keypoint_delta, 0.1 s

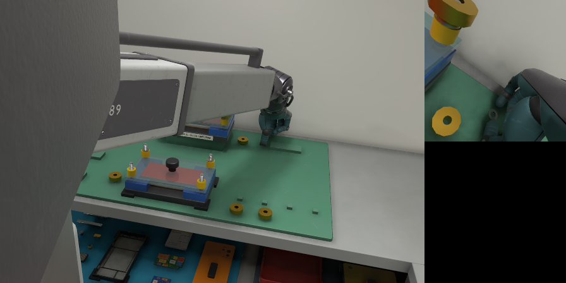R 173 530 1006, 0 100 0, 30 0 95, 9, tips 17 28 104, 18 67 105, 6 36 86, -8 32 78, -18 32 70. Base. Camera 536, 3 47 88, 100 -5 0

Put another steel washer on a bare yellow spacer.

R500503500502500504499500495t500500500i500500500m500500500r500500500l500500501 B500500500
